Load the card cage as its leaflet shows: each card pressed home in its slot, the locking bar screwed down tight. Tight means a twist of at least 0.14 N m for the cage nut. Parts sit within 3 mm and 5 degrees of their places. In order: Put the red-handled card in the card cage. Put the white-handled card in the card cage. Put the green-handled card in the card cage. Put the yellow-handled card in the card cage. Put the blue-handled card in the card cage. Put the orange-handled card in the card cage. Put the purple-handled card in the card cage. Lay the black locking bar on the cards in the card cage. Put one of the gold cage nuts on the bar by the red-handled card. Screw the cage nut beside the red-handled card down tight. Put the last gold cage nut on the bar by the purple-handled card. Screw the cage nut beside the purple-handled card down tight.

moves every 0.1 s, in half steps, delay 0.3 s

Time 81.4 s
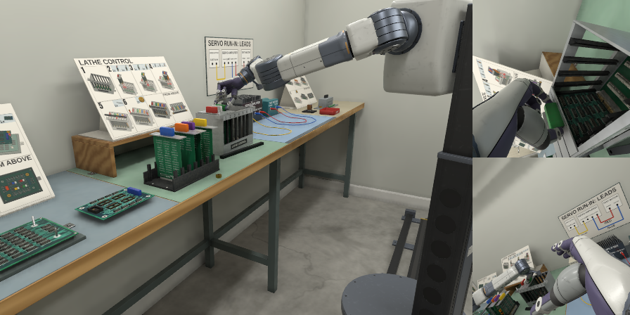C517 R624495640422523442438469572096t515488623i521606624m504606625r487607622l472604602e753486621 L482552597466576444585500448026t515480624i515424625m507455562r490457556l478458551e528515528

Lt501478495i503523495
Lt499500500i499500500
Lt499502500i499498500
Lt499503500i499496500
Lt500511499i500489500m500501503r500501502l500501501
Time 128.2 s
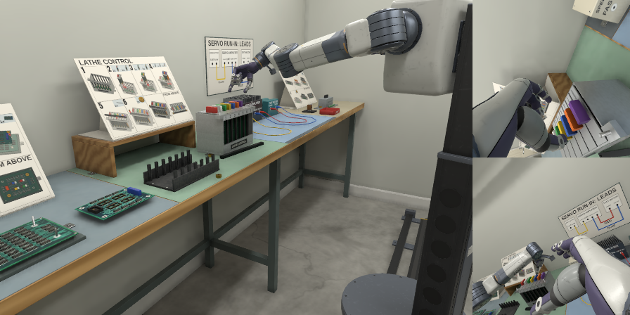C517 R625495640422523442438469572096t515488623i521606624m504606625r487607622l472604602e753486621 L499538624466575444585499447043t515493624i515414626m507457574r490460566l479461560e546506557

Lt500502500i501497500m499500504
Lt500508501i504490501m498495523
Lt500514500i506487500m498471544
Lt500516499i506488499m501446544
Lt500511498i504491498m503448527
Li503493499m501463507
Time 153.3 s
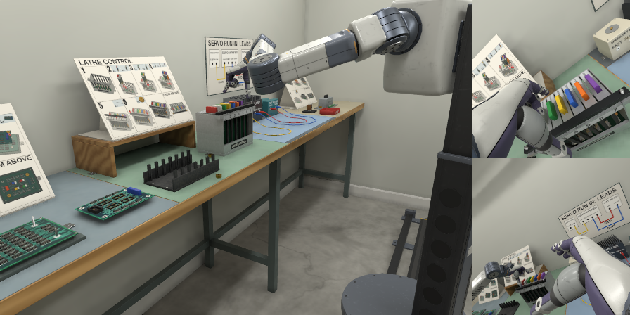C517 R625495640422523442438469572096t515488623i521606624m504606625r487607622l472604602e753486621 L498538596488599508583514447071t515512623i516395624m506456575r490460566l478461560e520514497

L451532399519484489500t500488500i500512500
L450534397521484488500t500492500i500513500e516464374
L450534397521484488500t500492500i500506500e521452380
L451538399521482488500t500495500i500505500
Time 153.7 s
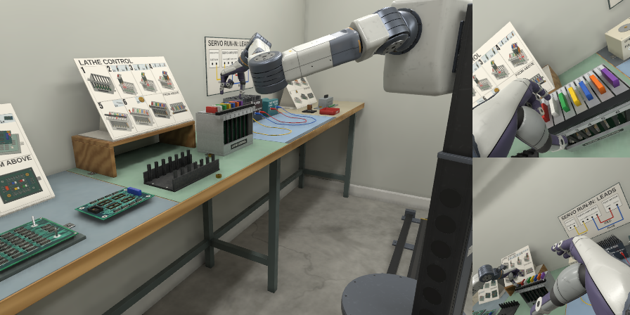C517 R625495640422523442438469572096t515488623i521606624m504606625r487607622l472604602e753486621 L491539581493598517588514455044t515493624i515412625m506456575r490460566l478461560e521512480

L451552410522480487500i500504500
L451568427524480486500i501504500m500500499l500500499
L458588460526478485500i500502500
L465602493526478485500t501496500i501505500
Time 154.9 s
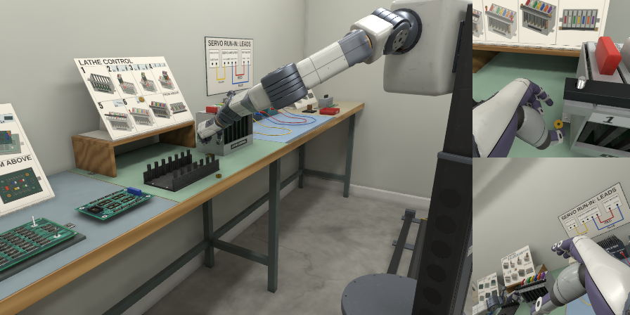C517 R625495640422523442438469572096t515488623i521606624m504606625r487607622l472604602e753486621 L471584567503582557600501494030t515484624i515423625m506456575r490460566l479461559e529520465

L499500498
hold
hold
hold
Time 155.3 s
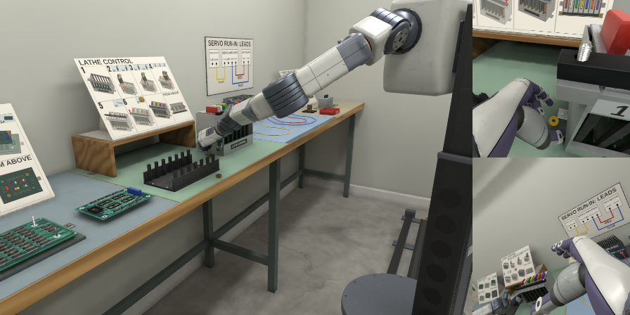C517 R625495640422523442438468572096t515488623i521606624m504606625r487607622l472604602e753486621 L471589569503581559600500495030t515484624i515423625m506456575r490460566l479461559e530526469

L500510500500498500500t500495500i500504500
L501520497
L501528497t500495500i500504500
L500526500t500496500i500504500
Lt500496500i500504500
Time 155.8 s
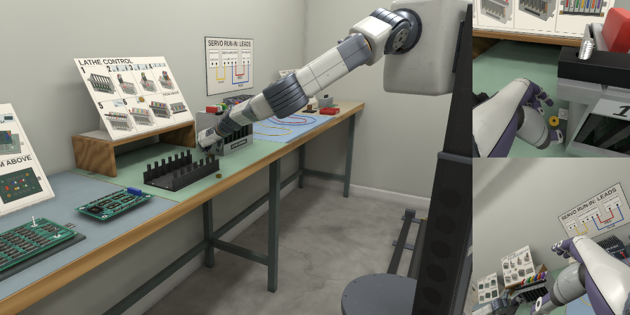C517 R625495640422523442438469572096t515488623i521606624m504606625r487607622l472604602e753486621 L471591569502581559600500496025t515481624i515425625m506456575r490460566l479461559e531527469

L500506500t500496500i500504500
Lt499496500i499504500
Lt499495500i499504500
Lt499495500i500504500
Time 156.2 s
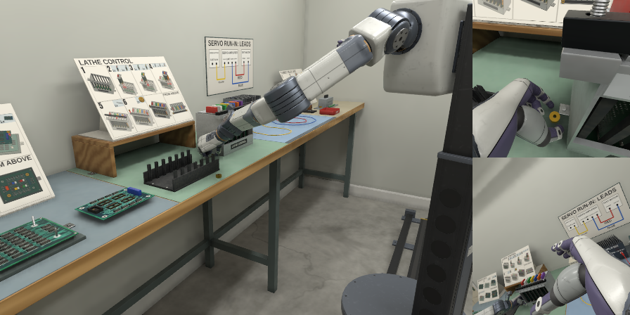C517 R625495640422523442438469572096t515488623i521606624m504606625r487607622l472604602e753486621 L471594569502581559600500496020t516478625i515429625m506456575r490460566l479461559e531529470

Lt499494500i500505500
Lt499494500i500506500
Lt499494499i500505500
L498502501500498500500t499493499i501506500
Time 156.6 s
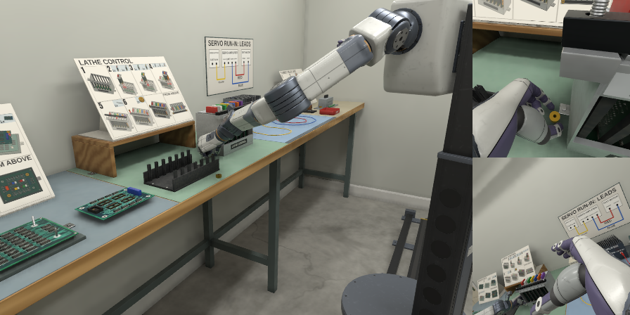C517 R625495640422523442438468572096t515488623i521606624m504606625r487607622l472604602e753486621 L471594569502581559600500496015t516474625i515433625m506456575r490460566l479461559e532529470

Lt499494499i501506500
Lt499497499i500503499
Lt500493498i501506498m500500498r500500499l500500499
Lt500489496i501510496m500500497r500500497l500500497
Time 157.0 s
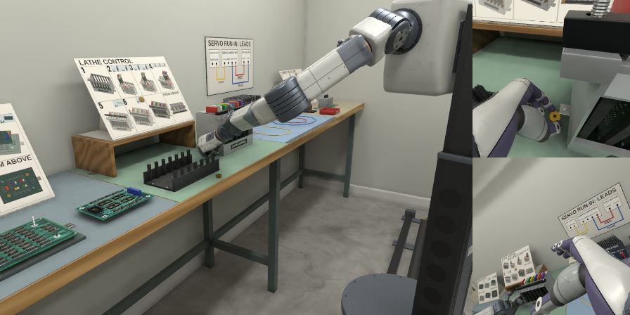C517 R625495640422523442438469572096t515488623i521606624m504606625r487607622l472604602e753486621 L471594569502581559600500497008t516470625i515438626m506456575r490460566l479461559e532529470

Lt500491497i501508497l501500497
L500494500t500490497i501508497m500500497r500500497
L500484500t500494499i501505499m500500497r500500497l501499497
L500470496t500495499i500504499m500500497
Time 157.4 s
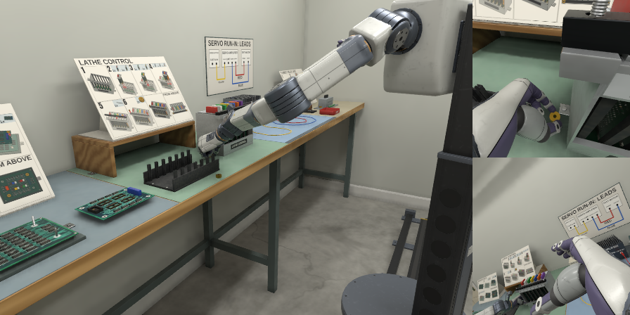C517 R625495640422523442438468572096t515488623i521606624m504606625r487607622l472604602e753486621 L471594569502581559600500497006t516469624i515439625m506456573r490460564l479461557e532529470

L502456487t501495499m500500497r500499497l500499498
L504436472m500500497
L510420459
L512408451
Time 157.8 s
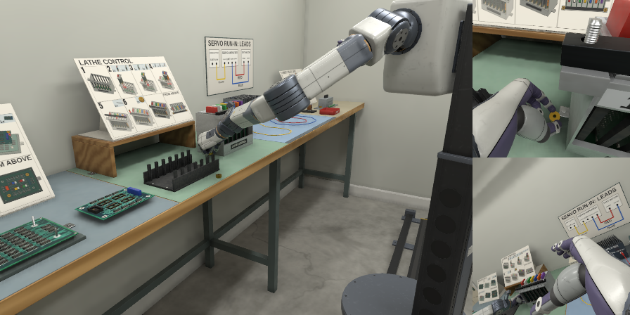C517 R625495640422523442438469572096t515488623i521606624m504606625r487607622l472604602e753486621 L471591568502581559600500497007t515469624i515438626m506456569r490460561l479460554e531528469

L514404450t501493498i501507498m500500499r500499499l500499500e494404439
L514402461t501492498i501508498m500500498l500499499e495404452
L517400478t501491497i502509497m500499497r500499498
L519400505t501490497i502510497l500499498
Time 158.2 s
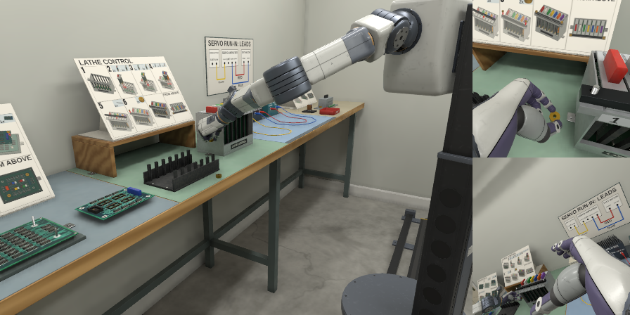C517 R625495640422523442438468572096t515488623i521606624m504606625r487607622l472604602e753486621 L473574560501581559600500497007t516469624i515438625m506456567r490459559l479460554e530516459

L522404529t500491498i501509497r499499498
L524418551t501492498i501507498m500500499
L522434564t501494498i501506498
L515472552t501495499i501505499
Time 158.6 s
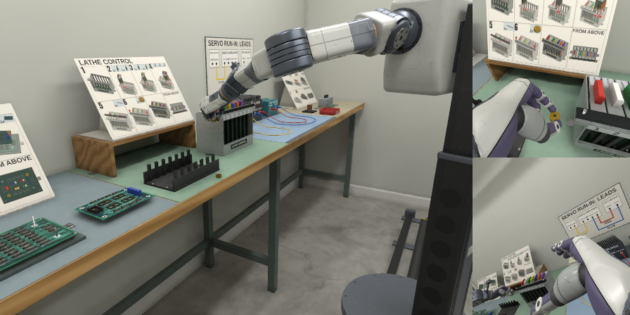C517 R625495640422523442438468572096t515488623i521606624m504606625r487607622l472604602e753485621 L477554557501581559600500497007t516468624i516439625m506455564r490458557l478459552e529500452

L507506531i500505499m500501502r500500501l501501501
L503518512r500501502l501501502
Lm500501503
hold
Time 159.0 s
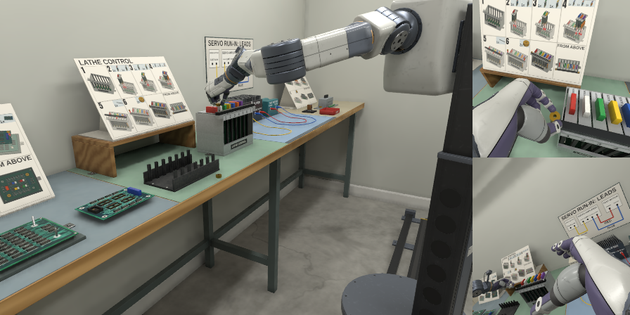C517 R625495640422523442438469572096t515488623i521606624m504606625r487607622l472604602e753485621 L480544568502581559600500497007t516469624i516438625m506455563r490457557l478458551e527504457

hold
hold
L499504498500502500500
L498508497
L499512498500502500500
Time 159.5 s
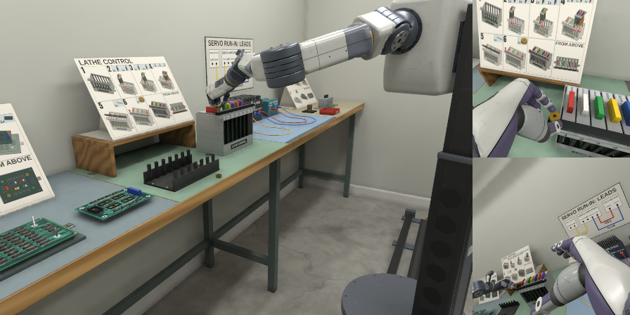C517 R625495640422523442438469572096t515488623i521606624m504606625r487607622l472604602e753485621 L481546569502581559600500497007t516469624i515438626m506456566r490458559l479459553e527507459

L500510500
L500510500
L500508500498500501500
L499504503487500501500
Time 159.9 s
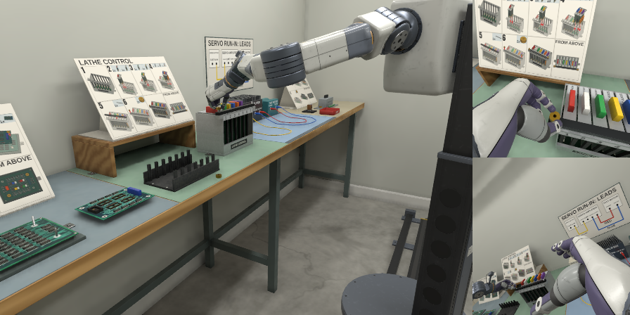C517 R625495640422523442438468572096t515488623i521606624m504606625r487607622l472604602e753485621 L481548568503581559600500496007t516469624i515438626m506456566r490458559l479459553e527507459

L500500504472500500500
L500498507465500500500
L500500507463500501500
L500500507463500501500
